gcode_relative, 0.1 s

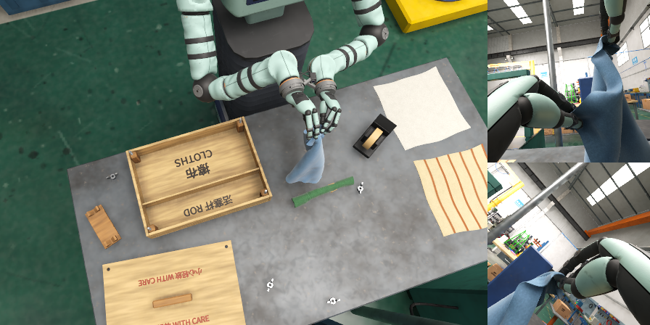R 564 -76 1221, 80 -1 -59, 59 0 80, 0, tips 13 38 103, 18 50 104, 3 39 104. L 519 -1 1100, 72 -53 -44, -67 -36 -65, 0, tips 13 -35 106, 19 -43 106, 3 -40 106. Base. Camera 849 -361 2091, -29 10 -95, 31 95 1

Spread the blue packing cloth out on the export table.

T1 G91 G1 X-2.6 Y-2.4 Z-4.7 A0.0 B0.7 C1.0 S0.0
T2 G91 G1 X0.7 Y8.8 Z4.1 A3.5 B0.1 C-0.5 S0.0
